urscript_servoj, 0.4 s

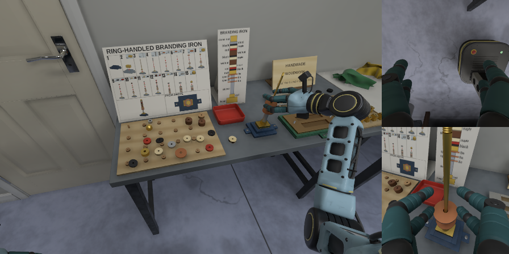R joints 17 21 31 105 54 -81 54, 570 -405 936, 85 31 -43, 35 -94 1, 34, tips 19 -25 131, 19 25 131, -19 26 131, -19 -26 131. L joints 85 114 -105 143 -105 76 -59, 251 369 789, 0 0 -100, 0 -100 0, 112, tips 19 66 131, 19 -66 131, -19 -66 131, -19 66 131. Torso joints 599. Base. Head -12 45. Camera 131 -17 1302, 69 -15 -71, -21 -98 0
servoj([0.3004, 0.3641, 0.5433, 1.8412, 0.9498, -1.4080, 0.9346]) # right
rq_move(177) # right
set_thumb([0.019, -0.025, 0.131]) # right
set_index([0.019, 0.025, 0.131]) # right
set_middle([-0.019, 0.026, 0.131]) # right
set_ring([-0.019, -0.026, 0.131]) # right
servoj([1.4776, 1.9870, -1.8359, 2.5038, -1.8328, 1.3341, -1.0278]) # left
rq_move(0) # left
set_thumb([0.019, 0.066, 0.131]) # left
set_index([0.019, -0.066, 0.131]) # left
set_middle([-0.019, -0.066, 0.131]) # left
set_ring([-0.019, 0.066, 0.131]) # left
set_torso([0.599])
set_base([0.000, 0.000, 0.0000])
set_head([-0.2079, 0.7844])

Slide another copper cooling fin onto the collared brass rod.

servoj([0.2821, 0.3502, 0.5444, 1.8286, 0.9498, -1.3850, 0.9093]) # right
rq_move(176) # right
set_middle([-0.019, 0.012, 0.128]) # right
set_ring([-0.019, -0.014, 0.128]) # right
set_base([0.000, 0.000, -0.0003])
